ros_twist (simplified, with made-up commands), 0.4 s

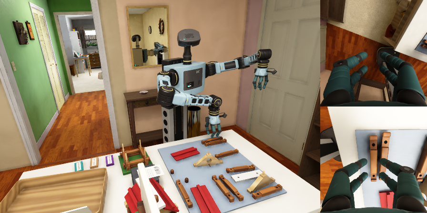R 414 -125 69, 0 0 -100, 94 -34 0, 26, tips 18 -21 131, 19 21 131, -19 21 131, -19 -21 131. L 465 296 302, 0 0 -100, 0 -100 0, 27, tips 19 22 131, 19 -22 131, -19 -22 131, -19 22 131. Base. Camera 1081 -997 674, -76 54 -36, 59 80 -5

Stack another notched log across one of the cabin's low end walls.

right_twist: {linear: {x: -0.009, y: 0.000, z: -0.037}, angular: {x: 0.00, y: 0.00, z: 0.00}}
right_gripper: {position: 0.027}
right_thumb: {thumb_x: 0.000, thumb_y: 0.000, thumb_z: 0.000}
right_index: {index_x: 0.000, index_y: 0.000, index_z: 0.000}
right_middle: {middle_x: 0.000, middle_y: 0.000, middle_z: 0.000}
right_ring: {ring_x: 0.000, ring_y: 0.000, ring_z: 0.000}
left_twist: {linear: {x: 0.000, y: 0.000, z: 0.000}, angular: {x: 0.00, y: 0.00, z: 0.00}}
left_gripper: {position: 0.027}
left_thumb: {thumb_x: 0.000, thumb_y: 0.000, thumb_z: 0.000}
left_index: {index_x: 0.000, index_y: 0.000, index_z: 0.000}
left_middle: {middle_x: 0.000, middle_y: 0.000, middle_z: 0.000}
left_ring: {ring_x: 0.000, ring_y: 0.000, ring_z: 0.000}
cmd_vel: {linear: {x: 0.000, y: 0.000}, angular: {z: 0.000}}
